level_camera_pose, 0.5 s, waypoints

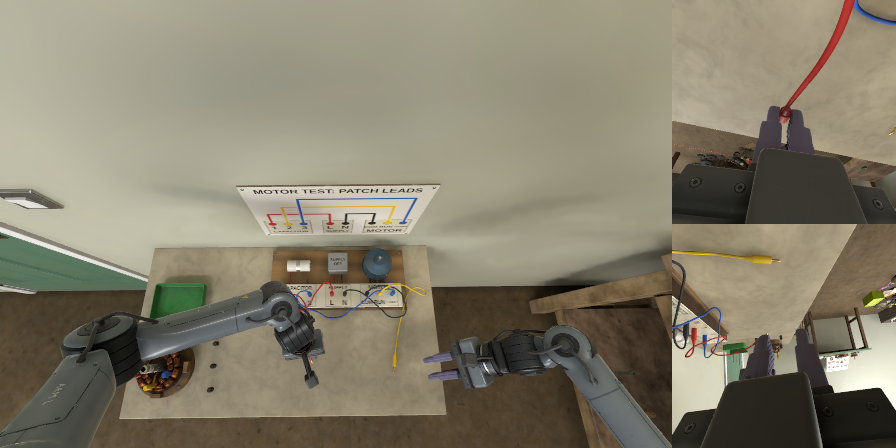R 232 819 -49, -70 70 -16, 22 0 -97, 26. L -70 894 -21, 8 97 -23, 99 -4 17, 11. Base. Head 0 69. Camera 1806, 0 93 36, 100 0 0
R558705238430570484522500403026 L482724245508597477599496517011 B500500500 E500500

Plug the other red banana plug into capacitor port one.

L468714265502594533600495507000
